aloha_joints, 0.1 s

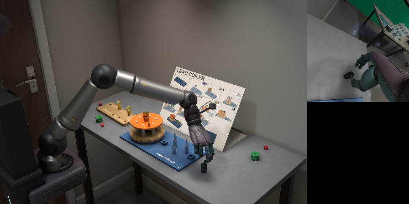R joints 34 42 -2 71 -39 63 91, 493 -430 878, 0 1 -100, -34 -94 0, 38, tips 15 20 124, 24 73 125, 7 73 125, -10 40 66, -22 39 59. Torso joints 543. Base. Camera -463 -1225 1733, 59 68 -44, 74 -68 -5
[0.591, 0.728, -0.033, 1.233, -0.680, 1.099, 1.595, 0.40, 0.015, 0.020, 0.124, 0.024, 0.073, 0.125, 0.007, 0.073, 0.125, -0.010, 0.040, 0.066, -0.022, 0.039, 0.059, 0.543, 0.000, 0.000, 0.000]

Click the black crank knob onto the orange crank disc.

[0.586, 0.739, -0.040, 1.247, -0.686, 1.077, 1.615, 0.39, 0.015, 0.020, 0.124, 0.024, 0.073, 0.125, 0.007, 0.073, 0.125, -0.010, 0.041, 0.066, -0.021, 0.039, 0.059, 0.543, 0.000, 0.000, 0.000]
